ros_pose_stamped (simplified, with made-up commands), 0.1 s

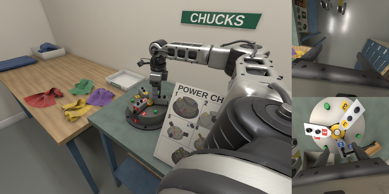R 381 -531 1001, 0 0 -100, 39 -92 0, 72. L 357 188 1307, 0 0 -100, 0 100 0, 110. Base. Head -53 36. Camera 94 -70 1361, 49 -65 -58, -79 -61 0
right_pose: {position: {x: 0.3813, y: -0.5306, z: 1.0012}, orientation: {x: 0.980, y: 0.201, z: 0.001, w: 0.000}}
right_gripper: {position: 0.0722}
left_pose: {position: {x: 0.3575, y: 0.1883, z: 1.3071}, orientation: {x: 0.001, y: -1.000, z: 0.001, w: 0.000}}
left_gripper: {position: 0.1100}
base: {forward: 0.0000, left: 0.0000, turn_left: 0.000}
head: {pan: -0.919, tilt: 0.621}

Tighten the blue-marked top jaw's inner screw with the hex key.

right_pose: {position: {x: 0.3364, y: -0.5526, z: 1.0012}, orientation: {x: 0.919, y: 0.394, z: 0.000, w: -0.001}}
left_pose: {position: {x: 0.3570, y: 0.1883, z: 1.3071}, orientation: {x: 0.001, y: -1.000, z: 0.000, w: 0.000}}
base: {forward: -0.0002, left: 0.0000, turn_left: 0.000}
head: {pan: -0.918, tilt: 0.620}
